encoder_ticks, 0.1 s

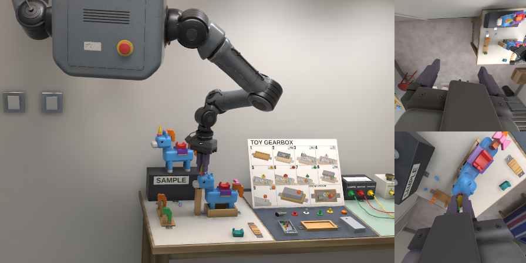R joints 16 52 -45 103 -74 -41 148, 328 -305 196, 0 0 -100, -50 -87 0, 14. L joints 148 23 -125 136 -47 31 -162, 320 108 591, 0 0 -100, 0 -100 0, 94. Torso joints 711. Base. Camera -1589 -297 838, 97 1 -25, 3 -100 6
2230,2645,1530,3225,1203,1587,3730,14,3733,2314,625,3595,1510,2406,205,94,711,0,0,2048

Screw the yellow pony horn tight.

2231,2645,1530,3225,1202,1587,3729,29,3733,2314,625,3595,1510,2406,205,94,711,0,0,2048
